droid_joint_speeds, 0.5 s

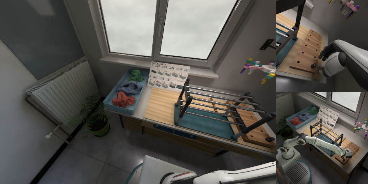R joints 62 43 60 16 65 -82, 510 -609 158, 0 1 -100, 98 -22 0, 36, tips 21 38 177, 34 95 178, 9 95 178, -14 57 94, -30 56 85. Torso joints 458. Base. Camera 20 178 731, 70 22 -68, 29 -96 0

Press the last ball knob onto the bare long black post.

[0.00, 0.11, 0.15, 0.21, -0.25, -0.13, 0.74, 0.000, 0.000, 0.000, 0.000, 0.000, 0.000, 0.000, 0.000, 0.000, 0.000, 0.000, 0.000, 0.000, 0.000, 0.000, 0.000, 0.000, 0.000, 0.000]
